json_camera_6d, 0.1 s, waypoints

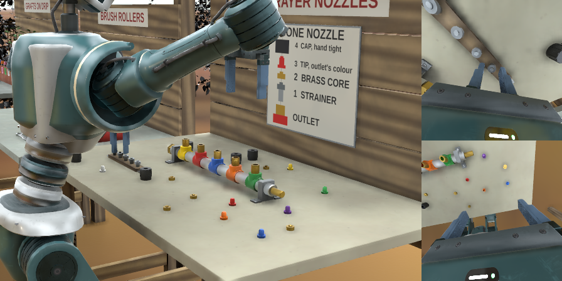R 78 -113 1387, 0 98 21, 53 18 -83, 110. L -297 30 2030, 0 98 21, -93 -8 36, 33. Base. Camera 499, 0 -98 -21
{"right": {"position": [0.078, -0.113, 1.387], "rotation": [0.849, -0.109, 0.516, 0.528, 0.182, -0.830], "gripper": 0.110}, "left": {"position": [-0.297, 0.030, 2.030], "rotation": [-0.373, 0.198, -0.907, -0.928, -0.081, 0.364], "gripper": 0.033}, "base": [0.000, 0.000, 0.000]}

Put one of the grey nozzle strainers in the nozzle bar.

{"right": {"position": [0.078, -0.113, 1.387], "rotation": [0.849, -0.109, 0.516, 0.528, 0.182, -0.830], "gripper": 0.110}, "left": {"position": [-0.297, 0.034, 2.031], "rotation": [-0.386, 0.202, -0.900, -0.922, -0.086, 0.377], "gripper": 0.032}, "base": [0.000, 0.000, -0.001]}
